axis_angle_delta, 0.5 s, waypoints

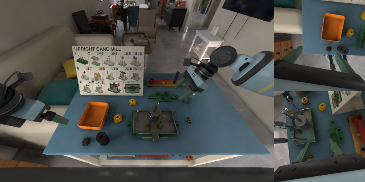R 499 -207 150, -2 45 -89, 100 4 -1, 61. L 342 311 185, 16 -2 -99, -18 -98 -1, 110. Base. Head 0 48. Camera 184 0 509, 67 0 -74, 0 -100 0

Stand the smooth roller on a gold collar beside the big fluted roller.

right position: 4.9 -8.8 -3.8; rotation: -0.22 0.08 -0.97 41.5
left position: 0.0 0.0 0.0
base: 0.0 0.0 0.0
